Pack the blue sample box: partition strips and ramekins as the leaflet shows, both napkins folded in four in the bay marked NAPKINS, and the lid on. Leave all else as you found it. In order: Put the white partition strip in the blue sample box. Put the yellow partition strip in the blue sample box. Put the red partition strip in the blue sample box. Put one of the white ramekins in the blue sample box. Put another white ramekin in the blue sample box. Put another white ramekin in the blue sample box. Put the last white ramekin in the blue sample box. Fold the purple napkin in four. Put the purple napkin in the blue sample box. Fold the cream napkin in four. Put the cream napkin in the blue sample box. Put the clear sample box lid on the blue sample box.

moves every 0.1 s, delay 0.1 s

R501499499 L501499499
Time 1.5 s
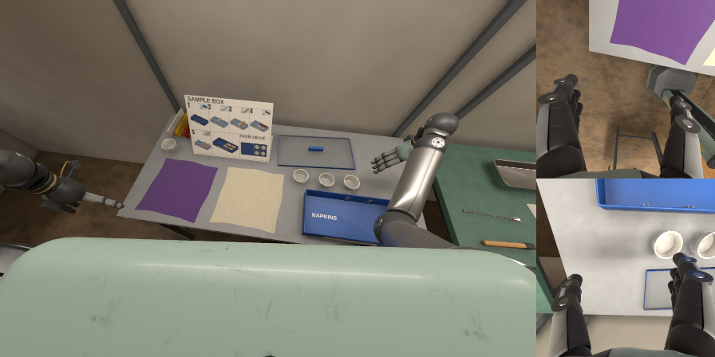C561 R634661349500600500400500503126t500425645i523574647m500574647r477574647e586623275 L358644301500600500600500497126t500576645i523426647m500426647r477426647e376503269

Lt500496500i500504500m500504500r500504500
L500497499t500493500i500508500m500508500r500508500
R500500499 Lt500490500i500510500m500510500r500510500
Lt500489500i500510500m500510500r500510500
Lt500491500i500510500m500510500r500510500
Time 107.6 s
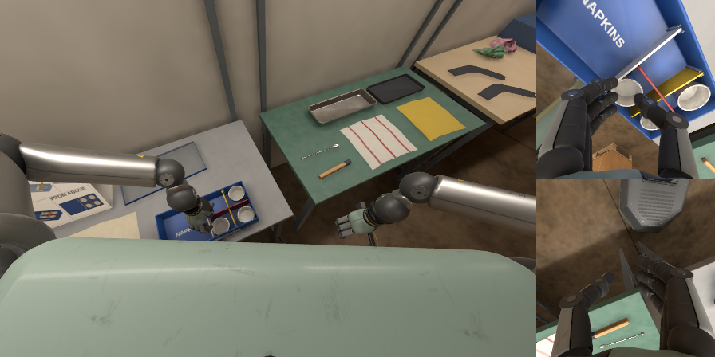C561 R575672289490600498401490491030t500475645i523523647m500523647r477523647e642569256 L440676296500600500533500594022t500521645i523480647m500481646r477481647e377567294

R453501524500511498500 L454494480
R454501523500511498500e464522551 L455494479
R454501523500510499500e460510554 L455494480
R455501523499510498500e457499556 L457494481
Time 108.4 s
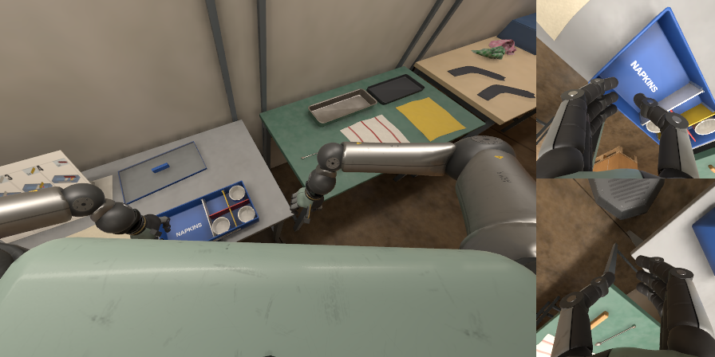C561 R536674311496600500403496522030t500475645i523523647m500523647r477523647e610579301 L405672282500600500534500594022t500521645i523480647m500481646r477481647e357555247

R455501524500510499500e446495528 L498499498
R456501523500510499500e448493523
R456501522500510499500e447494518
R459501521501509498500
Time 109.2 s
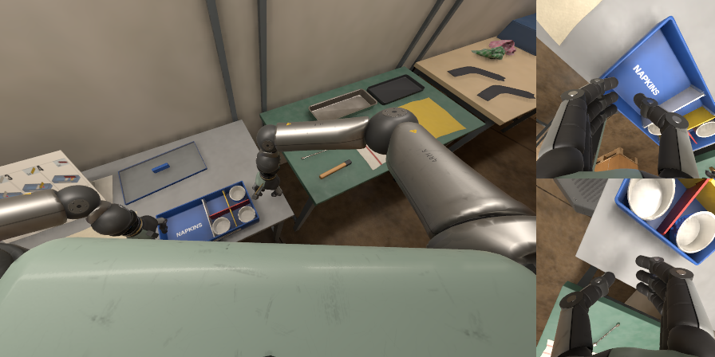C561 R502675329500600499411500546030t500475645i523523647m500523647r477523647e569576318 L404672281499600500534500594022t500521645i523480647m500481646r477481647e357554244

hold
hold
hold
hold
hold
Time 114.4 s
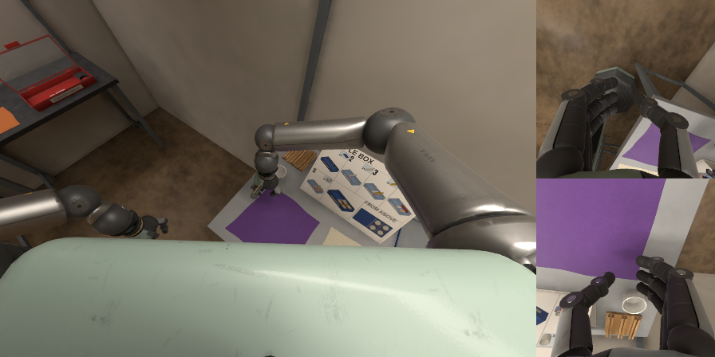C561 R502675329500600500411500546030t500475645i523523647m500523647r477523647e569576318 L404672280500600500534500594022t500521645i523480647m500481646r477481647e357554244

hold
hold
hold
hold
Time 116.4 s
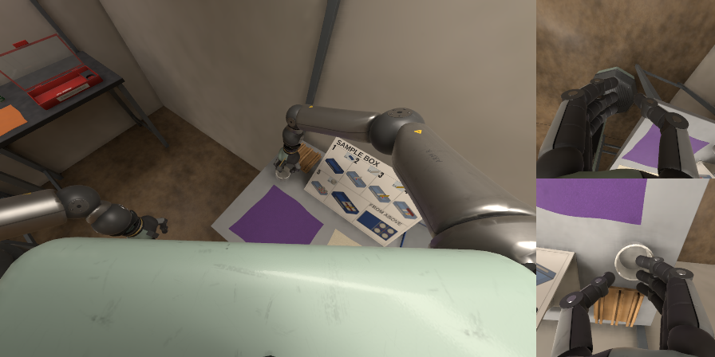C561 R525684362500600500412500547030t500475645i523523647m500523647r477523647e572576317 L404671280499600500534500594022t500521645i523480647m500481646r477481647e356554244

R504507497e498501500
R508514495
R507515496
R505514497
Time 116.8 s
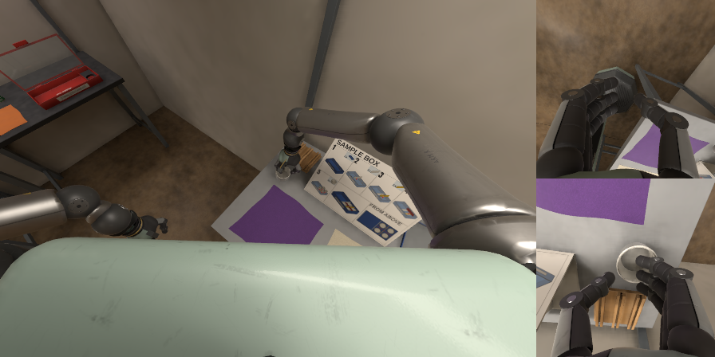C561 R527687361500600500412500547030t500475645i523523647m500523647r477523647e572577317 L404671280499600500534500594022t500521645i523480647m500481646r477481647e357554244

R502513498
R501512499
R500512499
R501511499 L501499499
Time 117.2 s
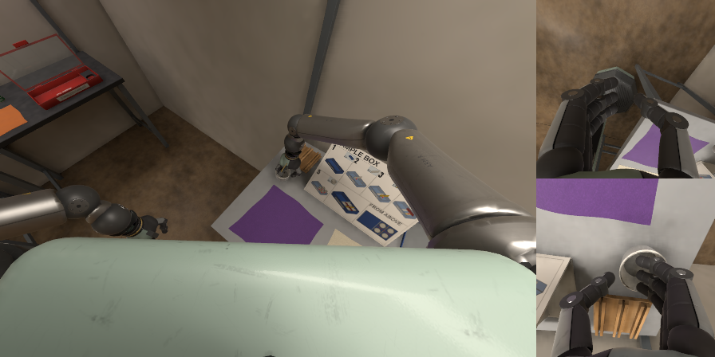C561 R528693361500600500412500547030t500475645i523523647m500523647r477523647e570580316 L404671280499600500534500594022t500521645i523480647m500481646r477481647e356554244

R501506499
R501501499
hold
hold
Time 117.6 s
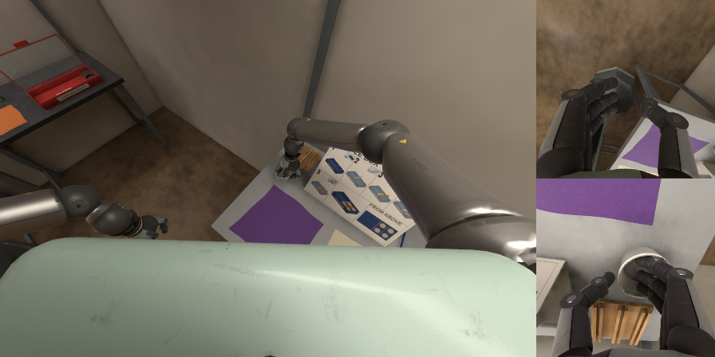C561 R528696361500600500412500547030t500475645i523523647m500523647r477523647e569582315 L404671280499600500534500594022t500521645i523480647m500481646r477481647e356554244

Rt500501501i500498500m500498500r500497500
Rt500504501i500494500m500494500r500494500
Rt500505500
Rt500506500i500494500m500494500r500494500
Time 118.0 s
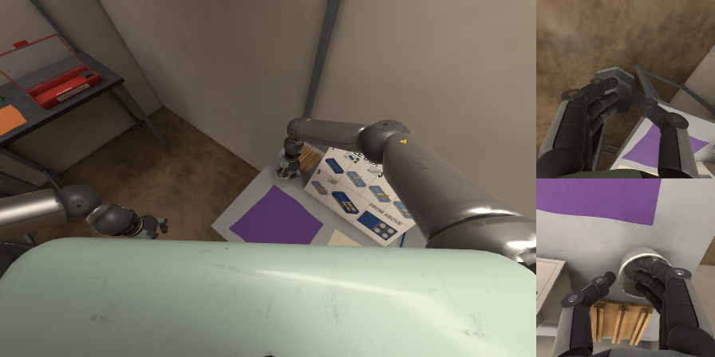C561 R528696361500600500412500547025t500477645i523520647m500520647r477519647e569582315 L404671281499600500534500594022t500521645i523480647m500481646r477481647e356554244

Rt500506500i500494500m500494500r500494500
Rt500506500i500494500m500494500r500494500
Rt500501500i500494500m500494500r500494500
Ri500493499m500494499r500493499
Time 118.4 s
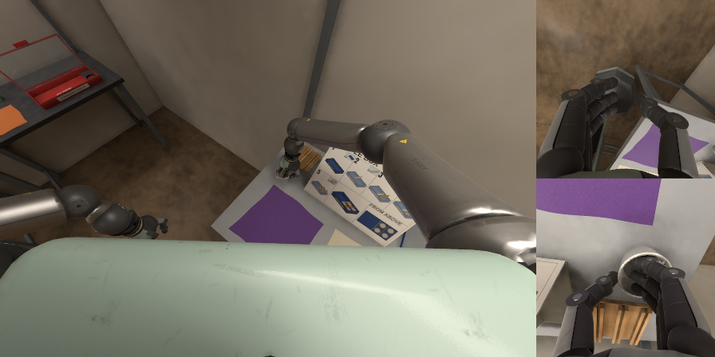C561 R528696361500600500412500547014t500482646i523515648m500513647r477514647e569582315 L404671281499600500534500594022t500521645i523480647m500481646r477481647e356554244

Ri500492499m500494500r500492499
Rt500501499i500492499m500495500r500492499
Ri500492499m500495500
Rt500507498i500496498m500499499r500496498
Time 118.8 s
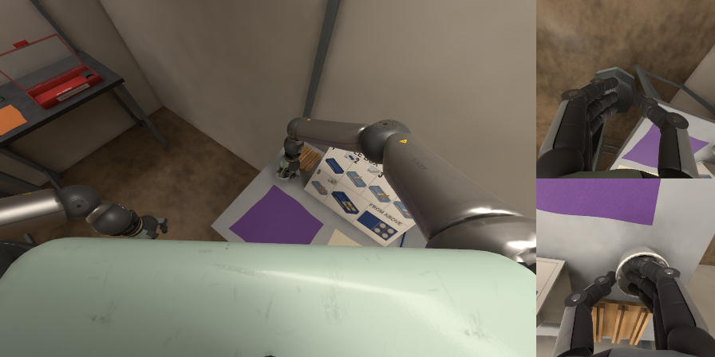C561 R528696361500600500412500547011t500479646i523510648m500507647r477509648e569582315 L404671281499600500534500594022t500521645i523480647m500481646r477481647e357554244

Rt500512496i500495497m500498498r500495497
Rt500517494i500493496m500497498r500493496
R501498499t500517494i500492496m500496498r500492496
R501489499t500515494i500491496r500491496
R501477499m500499499
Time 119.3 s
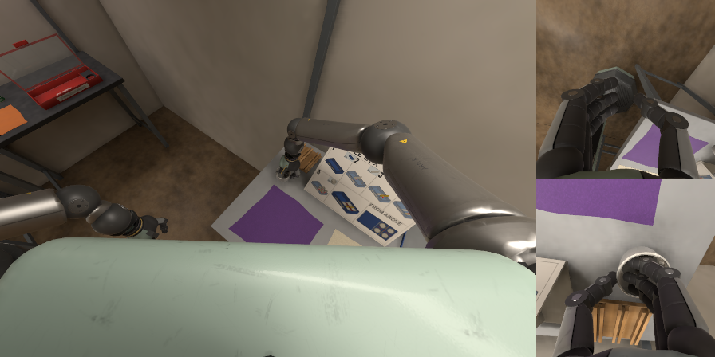C561 R528696361500600500412500547004t500481645i523511647m500503645r477510647e569582315 L404671281499600500534500594022t500521645i523480647m500481646r477481647e356554244

R501464498t500513495i500490496r500489496
R503455495
R509459481e530476501
R517470466e540481495
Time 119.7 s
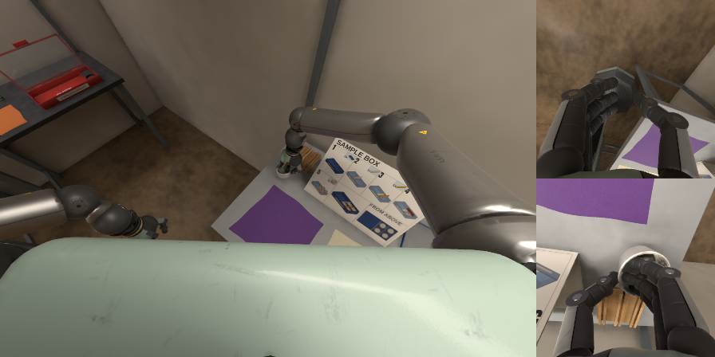C561 R528682360500600500412500547001t500483645i523511647m500502644r477511648e576575317 L404671280499600500534500594022t500521645i523480647m500481646r477481647e356554244

R523484455499500501500e543492489
R526495452e541499485
R529500450e540501482
R530500452e539501480
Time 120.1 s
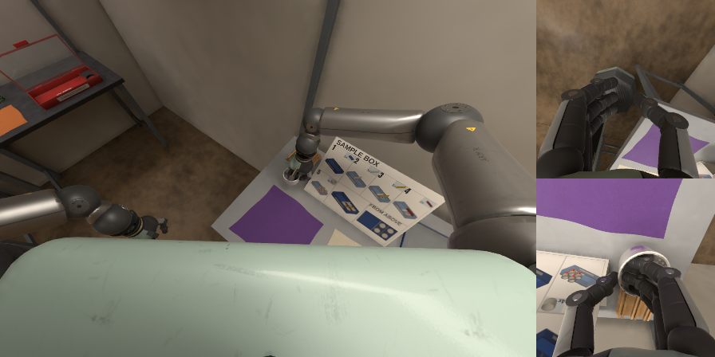C561 R537674343500600500412500547001t500483645i523511647m500502644r477511648e595570313 L404672280499600500534500594022t500521645i523480647m500481646r477481647e356554244

R534500454e539500477
R538500457e540499473
R541500462t500511496r500488495e539497470
R544500463e540494466
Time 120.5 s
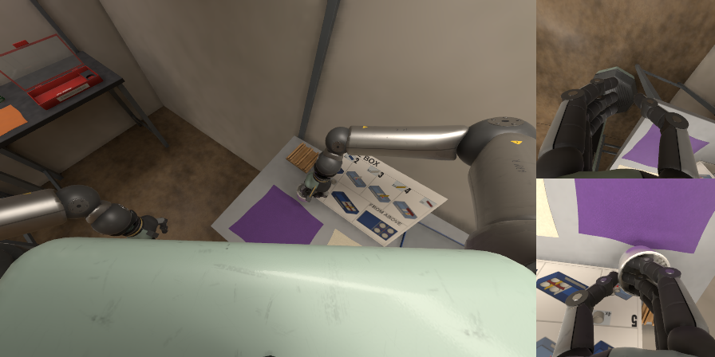C561 R551674324500600500412500547001t500483645i523511647m500502644r477511648e612570302 L404671281499600500534500594022t500521645i523480647m500481646r477481647e356554244

R544500465e538493463
R543500466e536492460
R544500465499501500500
R544500465
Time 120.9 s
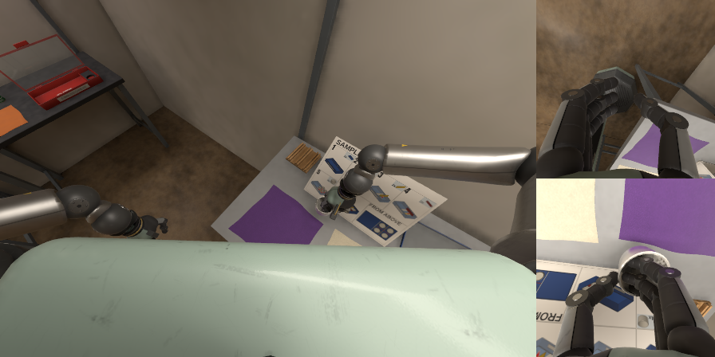C561 R569675309500600500412500547002t500483645i523511647m500502644r477511648e629567286 L403671281499600500534500594022t500521645i523480647m500481646r477481647e356554244

R544500465500500500500
R543500466
R544500465
R543500465
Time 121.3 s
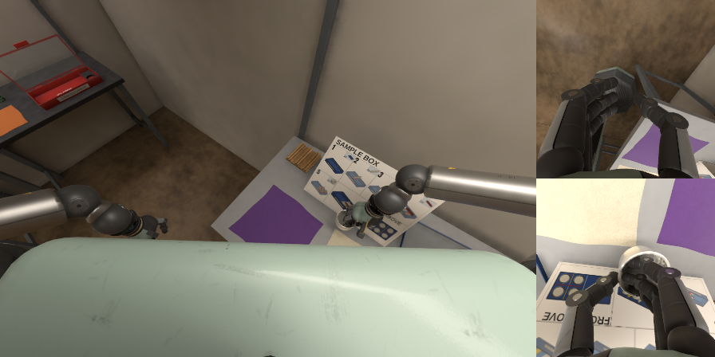C561 R588675294500600500412500548002t500483645i523511647m500502644r477511648e642562263 L403671281499600500534500594022t500521645i523480647m500481646r477481647e356554244

R543500466
R543500466
R543500466
R545500465
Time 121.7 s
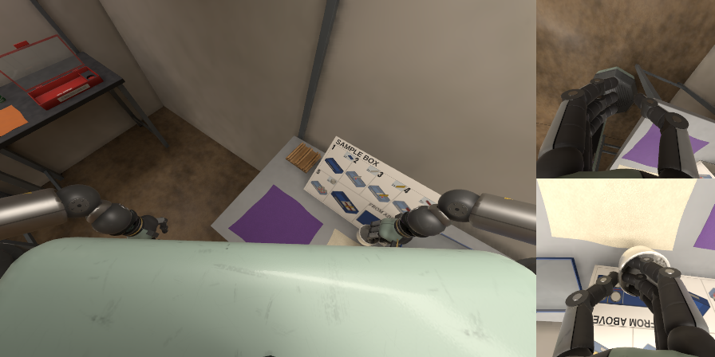C561 R607675279500600500412500547002t500483645i523511647m500502644r477511648e647555239 L403671281499600500534500594022t500521645i523480647m500481646r477481647e356554245

R544500468r500487494e496484454
R546500471500501500500e494487460
R550500477500506500500e494489469
R553500483500511500500e495493478
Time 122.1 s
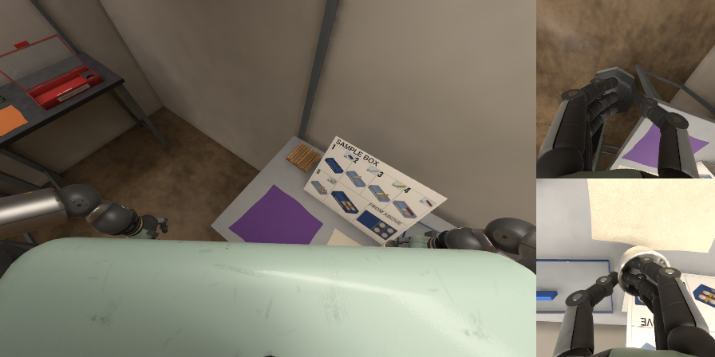C561 R627676265499600500412500548002t500483645i523511647m500502644r477510647e646548219 L403671281499600500534500594022t500521645i523480647m500481646r477481647e356554245

R554500491500514499500e497497488
R555500496500515499500
R555500498500516500500
R555500499500516500500
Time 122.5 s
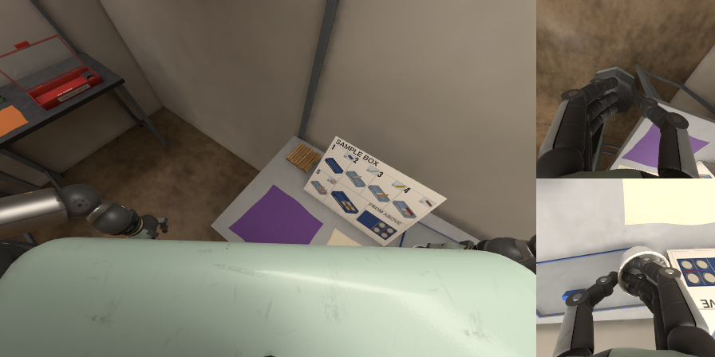C561 R650676260500600500423500564002t500483645i523511647m500502644r477510647e645546214 L403671281499600500534500594022t500521645i523480647m500481646r477481647e356554245

R556500499500516499500
R555500499500516499500
R555499499500516499500
R551499500500515499500
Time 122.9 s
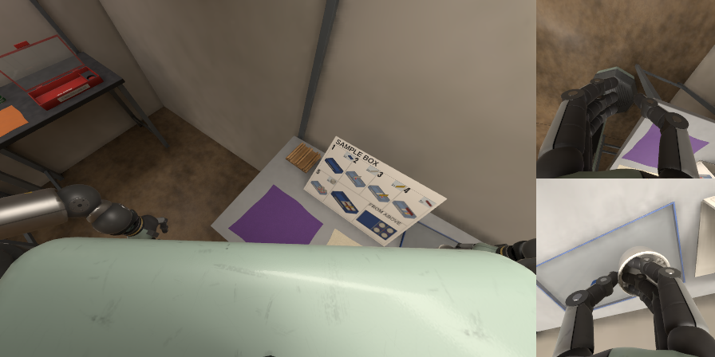C561 R674676260499600500441500581002t500483645i523511647m500502644r477510647e646548219 L403671281499600500534500594022t500521645i523480647m500481646r477481647e356554245

R539499499500512499500
R525499499500507499500
R512499499500503499500
R502498499500501500500
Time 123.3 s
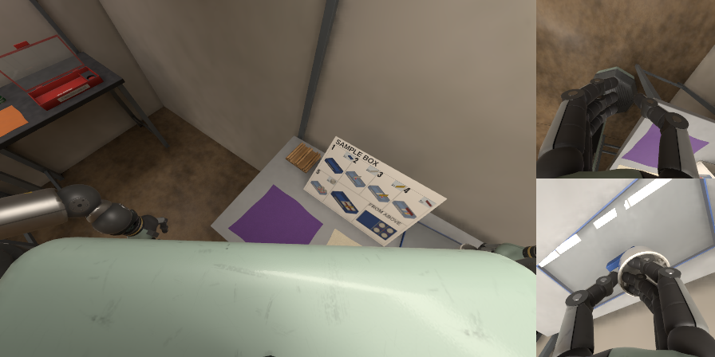C561 R691677260500600500456500590002t500483645i523511647m500502644r477510647e647551228 L403671281499600500534500594022t500521645i523480647m500481646r477481647e355554245

R499498498
hold
hold
Ri500489495
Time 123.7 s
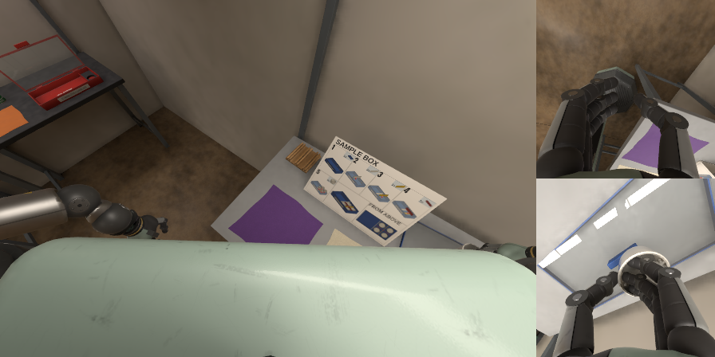C561 R692677260500600500457500590002t500483645i523511647m500502644r477510647e647552229 L403671281499600500534500594022t500521645i523480647m500481646r477481647e356554245

R498499499
R497499499
hold
hold
hold
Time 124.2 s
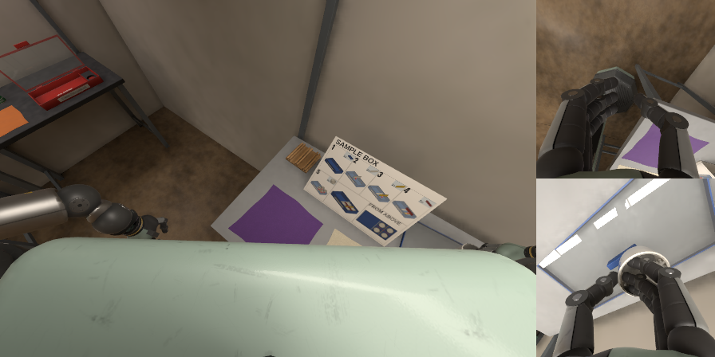C561 R692677260500600500457500590002t500482645i523511647m500502644r477510647e647552229 L403671281499600500534500594022t500521645i523480647m500481646r477481647e356554245

B496500496
B486502483
B471505465
B458508450
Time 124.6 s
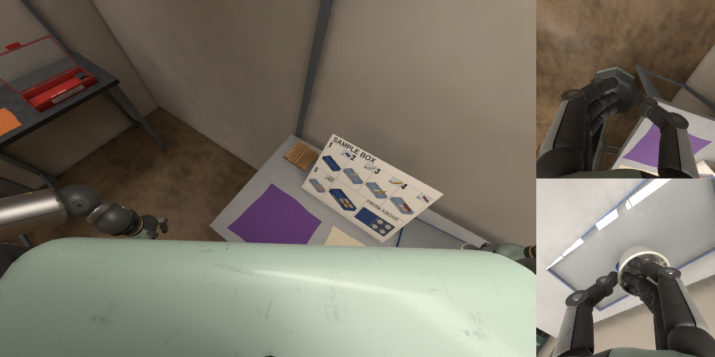C561 R692677259500600499457501590002t500482645i523511647m500502644r477510647e647551229 L403671280499600499534501594022t500521645i523480647m500481646r477481647e355554242

B449509440
B446510436
B448510438
B456509446
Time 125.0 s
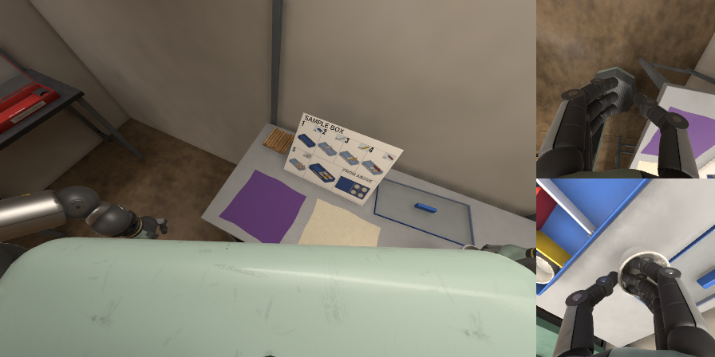C561 R691677259500600500457500590002t500482645i523511647m500502644r477510647e646551236 L403671281499600500534500594022t500521645i523480647m500481646r477481647e355554245

B468506459
B482503476
hold
hold
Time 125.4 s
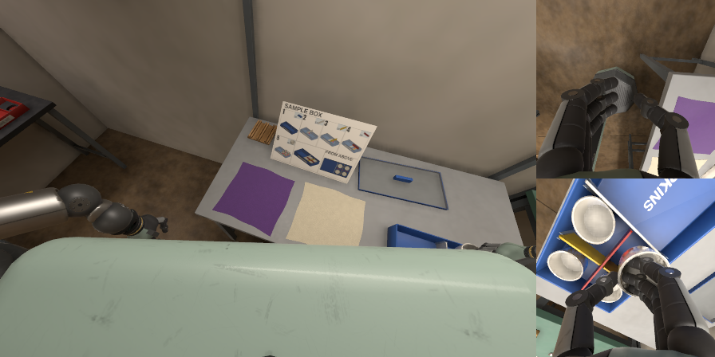C561 R692676261500600500457499590002t500482645i523511647m500502644r477510647e648552231 L404671282499600500534500594022t500521645i523480647m500481646r477481647e356554248

hold
hold
hold
hold
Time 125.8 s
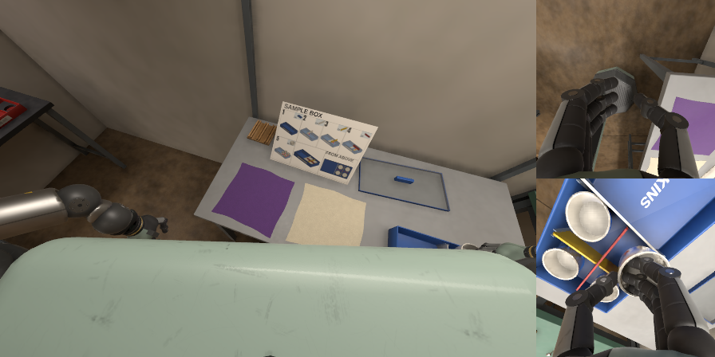C561 R692677259500600499457500590002t500482645i523511647m500502644r477510647e647552228 L403671281499600500534501594022t500521645i523480647m500481646r477481647e355554244

Rt500510497r500487494
hold
hold
hold
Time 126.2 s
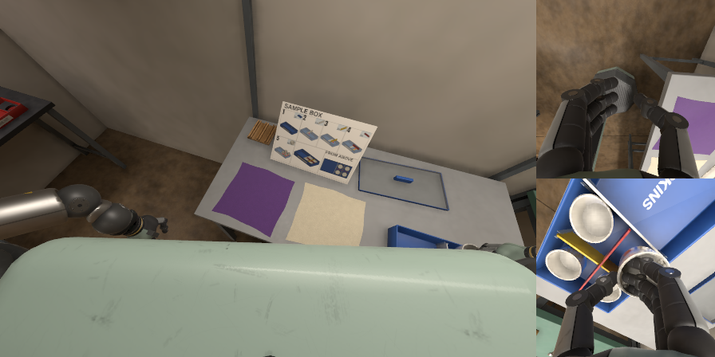C561 R692677260500600500457500590003t500482645i523510647m500502644r477510647e647552229 L403671281499600500534500594022t500521645i523480647m500481646r477481647e356554245

R504508498
R507518496501501499500
R504526498
R500528501
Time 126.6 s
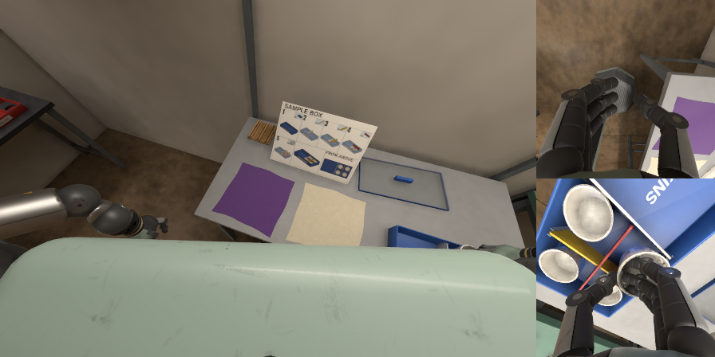C561 R694682259500600500457500591003t500482645i523510647m500502644r477510647e647554232 L403671281499600500534500594022t500521645i523480647m500481646r477481647e356554245

R498526502
R497520501 L499500499
R498513500
R498509499t500512495i500491496
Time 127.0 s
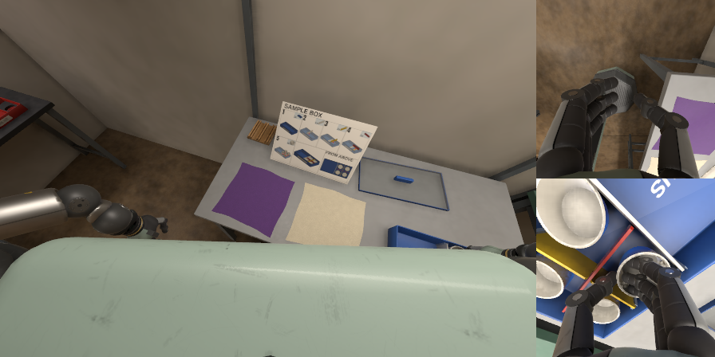C561 R693693260500600500457500590003t500481646i523510647m500502644r477509647e646560241 L403671281499600500534500594022t500521645i523480647m500481646r477481647e355554245

R499504499
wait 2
Rt500509497i500493497r500491496
R499500500t500503499i500498499r500497499
R499500501t500499500i500501500r500501500
R499499501m500501500
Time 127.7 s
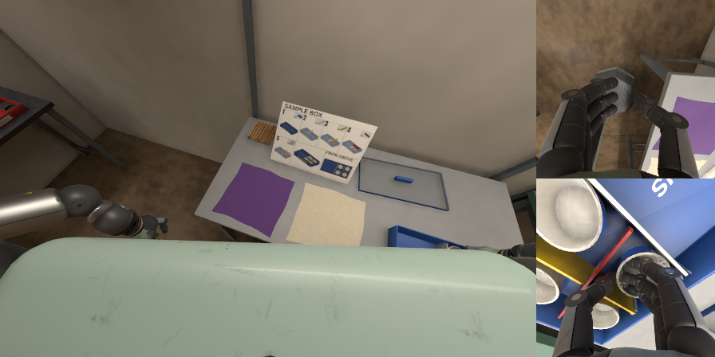C561 R693695260501600500457500590004t500480646i523510647m500502644r477509647e646562243 L403671281499600500534500594022t500521645i523480647m500481646r477481647e356554245

R499499502i500501500m500502500r500501500
Rt500499500i500502500r500502500
R499500501t500498500i500504500m500504500r500504500
Rt500496499i500509500m500509501r500509500
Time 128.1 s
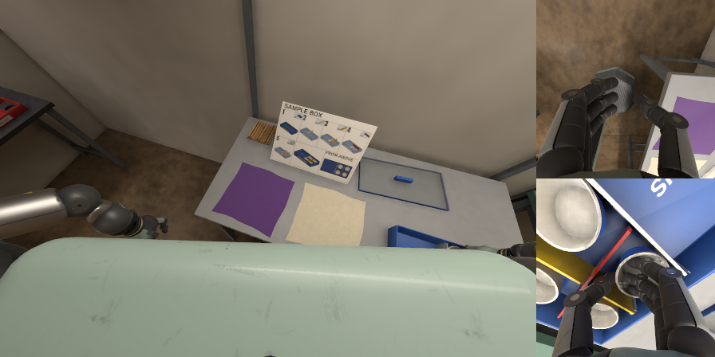C561 R693695261501600500457500590008t500478646i523512647m500504644r477510647e646562244 L403671281499600500534500594022t500521645i523480647m500481646r477481647e356554245

R499499500m500513502r500511500
Ri500505500m500511502r500508500
R499497499t500499499i500501500m500508502r500503500
R500489500t500501500
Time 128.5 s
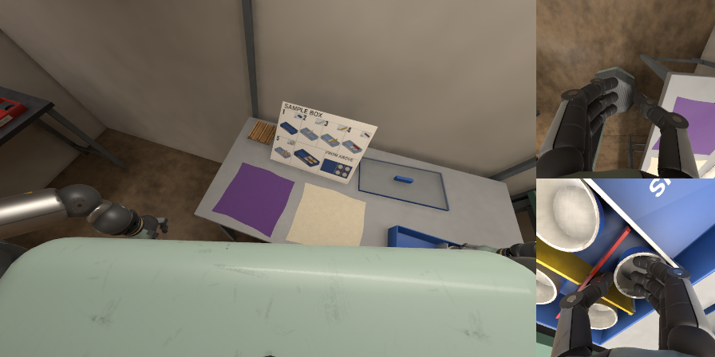C561 R693695261501600500457500590023t500475645i523519647m500516646r477519646e646562244 L403671281499600500534500594022t500521645i523480647m500481646r477481647e356554245

R500480500t500502500
R500470499t500503500
R499465498t500503500r500499500
R499467498t500503500
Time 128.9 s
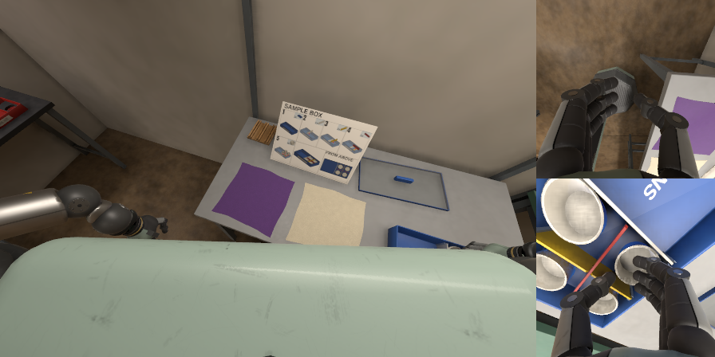C561 R693685261501600501457500590024t500476645i523519647m500518647r477520646e647557237 L403671281499600500534500594022t500521645i523480647m500481646r477481647e355554245

R500475499
R500486500t500502500
hold
hold
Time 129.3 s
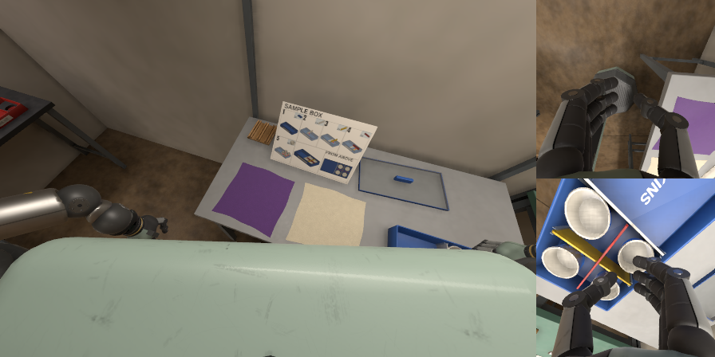C561 R693677261501600500457500590022t500479645i523519647m500518647r477519646e647552230 L403671281499600500534500594022t500521645i523480647m500481646r477481647e356554245

hold
Ri500501500m500501500r500501500
Rt500492503i500512503m500509502r500513504
Rt500474506i500539504m500526505r500541504
Rt500460504i500562494m500543503r500566492
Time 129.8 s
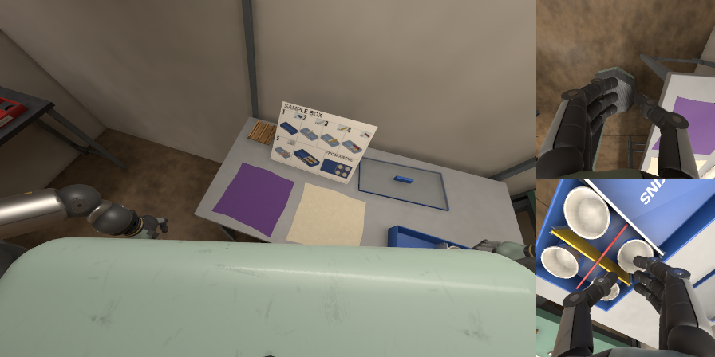C561 R693677261501600500457500590025t500478645i523522647m500521647r477522647e647552230 L403671281499600500534500594022t500521645i523480647m500481646r477481647e356554245

Rt500455498i500566481m500545497r500566480
Ri500546479m500531495
Rt500479495i500521488
Rt500489496i500510492r500509493
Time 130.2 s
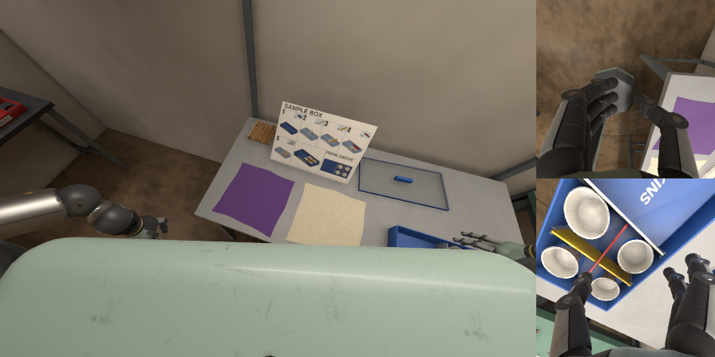C561 R693677261501600500457500590116t500435648i523592637m500568648r477594636e647552230 L403671281499600500534500594022t500521645i523480647m500481646r477481647e356554245

Rt500495498
Lm500499500
Lt500508503i500489503m500492503r500489503
Lt500525506i500462503m500474505r500461504
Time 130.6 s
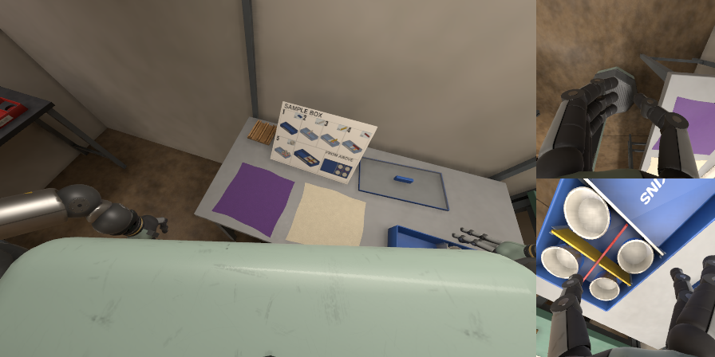C561 R693677261501600500457500590126t500426645i523602629m500574647r477603629e647552230 L403671281499600500534500594022t500521645i523480647m500481646r477481647e356554245

Lt500540503i500438494m500457502r500437494
Lt500545498i500434481m500455497r500434481
Li500453479m500469495r500454479
Lt500520495i500479488
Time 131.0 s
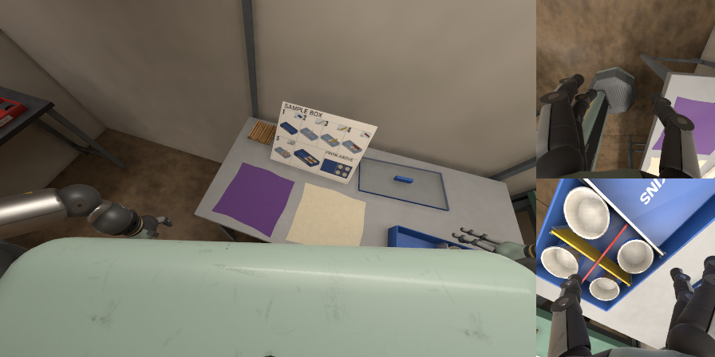C561 R693677261501600500457500590126t500425645i523602629m500574647r477603629e647552230 L403671281499600500534500594096t500555650i523423645m500442651r477422645e356554245

Lt500511496i500490493r500490492
Lt500505498
R498499499t500502500m500499500 L500500500t500501499m500501500
R493499501500498500500t500505500m500495500 L506502507t500496500i500499499m500505500
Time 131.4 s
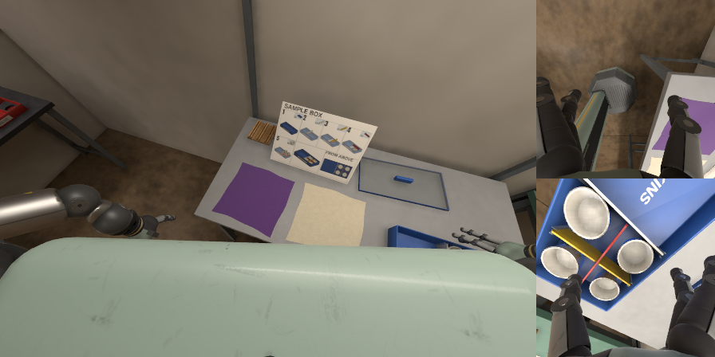C561 R693677261501600500457500590126t500425645i523602629m500574647r477603629e647552230 L403671281499600500534500594126t500574645i523398630m500427647r477399630e356554245

R486500504500495500500t500508500m500492500 L514505516500501500500t500493500m500508500
R473501509500491500500t500510500m500490500 L523508527500502500500t500491499m500510499
R460502513500487500500t500510499m500490499 L531510536500502500500t500490499m500510499
R453502515500485500500t500509499m500490499 L535510539500502499500t500492499m500510499
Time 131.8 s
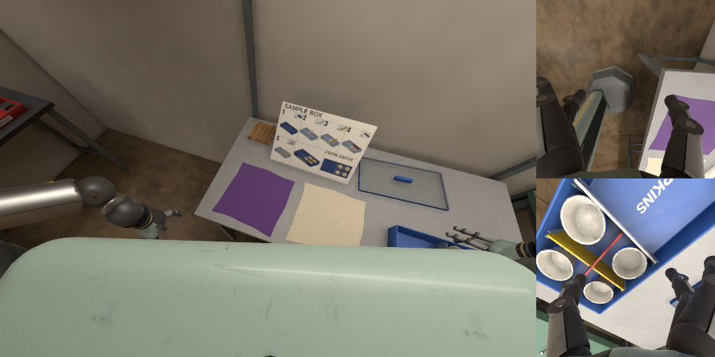C561 R687677264500600500451500587115t500433645i523602629m500565647r477603629e647551228 L409673288499600500536500593114t500567646i523399630m500436647r477398629e358557258

R450502515500483500500t500507499m500490499 L536510540500502499500t500493500m500510500
R449502516500482500500t500506500m500490500 L536511539500502500500t500494500m500510500e530510558
R449503516500483501500t500506500m500489500 L535511539501502500500t500493500m500511500
R448503516500483501500t500507500m500489500 L536510540501502499500t500492500m500511500
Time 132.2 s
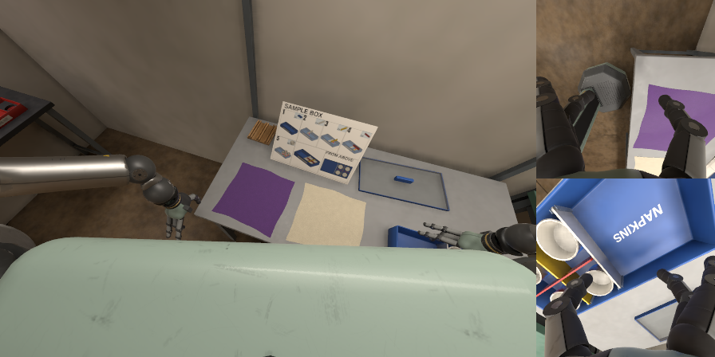C561 R666679270501600500431501572093t500442645i523602629m500552646r477603629e647549225 L425678305499600500538501592093t500558645i523399631m500448646r477398629e369563284

R448503516500482500500t500508500m500489500 L536511540500502499500t500492499m500512500
R448502516501482500500t500509500m500489500 L535511540500503500500t500492500m500512501
R449502516500483501500t500509500m500488500 L535510539t500491500m500512500
R449503516500483500500t500509500m500495500 L536510540501502499500t500491500m500505500
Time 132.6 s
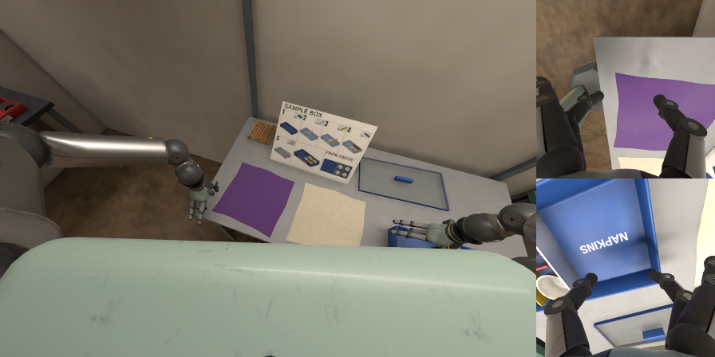C561 R644680278501600500414500551072t500450645i523602629m500539646r477603629e647551230 L440683323500600500542500591071t500550645i523399631m500462647r477398629e384568301

R449503516500483500500t500509500m500495500 L534511539501502499500t500491500m500505500
R447502516500483500500t500509500m500497500 L534510539501502500500t500491500
R448502516500483500500t500509500 L531509535500502500500t500490500m500502500
R449503516500483500500t500501500 L522507525t500497500m500506499
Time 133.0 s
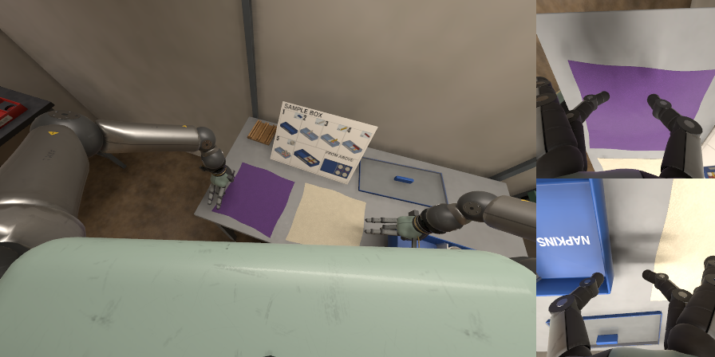C561 R622682286501600500404501527055t500459645i523602629m500532647r477603629e647556240 L456688341500600500544500590054t500540645i523399631m500469647r477398629e402573313

R448503516500482501500t500508499i500499501m500485497r500497502 L513504515501501500500t500488498i500501501m500520495r500501502
R448502516500482500500t500501500i500500501m500499500r500499500 L504501506t500498500i500499498m500499500r500499500
R449502516501483500500t500505500r500501499e484519544 Lt500498500m500496501
R448502516501483500500e481518546 Lt500500501i500497497m500489502
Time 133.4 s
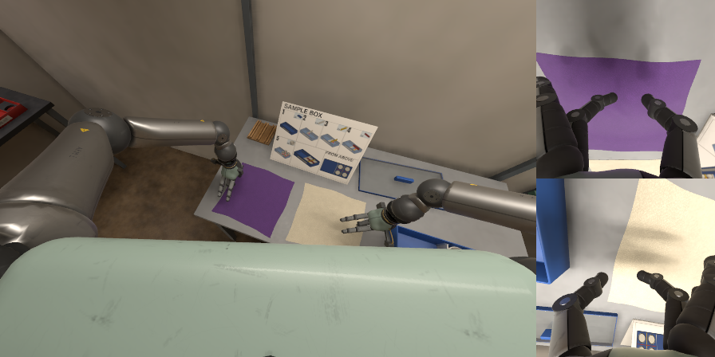C561 R600684293501600500400501501041t500465645i523602629m500524645r477600631e643564255 L463691349500600500546500589033t500532644i523400631m500481645r477397629e411575316

R450502516500483500500e477518546 Lt500499500i500498498
R449503516500483500500e473519546
R449503517500483500500e469518546 Lm500499500
R448503517500482500500e465517545 Le502498501
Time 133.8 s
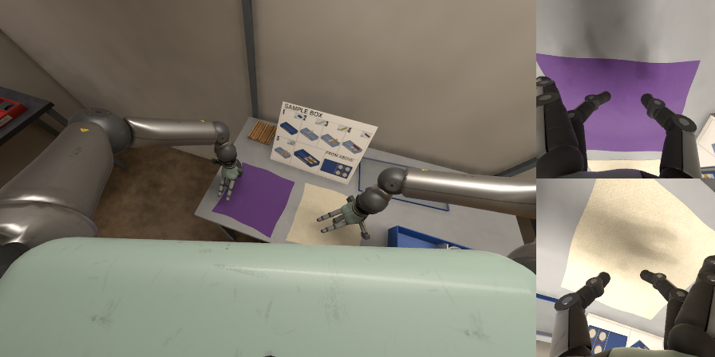C561 R578685301500600501403501475044t500468645i523602629m500529646r477603629e634572275 L463691349500600501546499589044t500532645i523401633m500470646r477397629e412575316

R449502516500482500500e461515542 Li500497498
R449502516500483500500e459514539
R449503516500483500500e456513536 Li500496496
R450503516500483500500e454510533 L500499499i500497497
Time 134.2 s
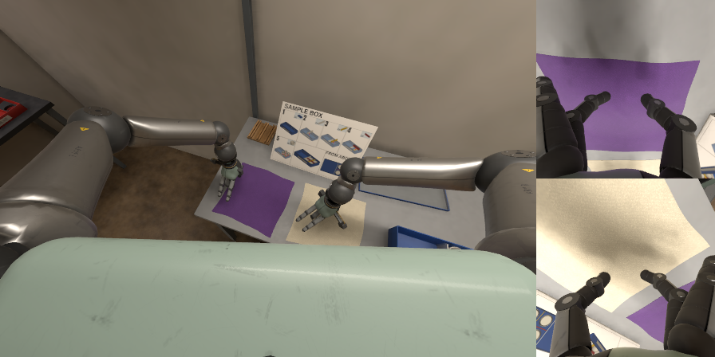C561 R556687308500600500413500450044t500468645i523602629m500529646r477603629e618579293 L463690348500600501546499589044t500532645i523400632m500470646r477397629e412574316

R449503517501482500500
R451503516501483500500
R449503516500483500500
R450503516500483500500
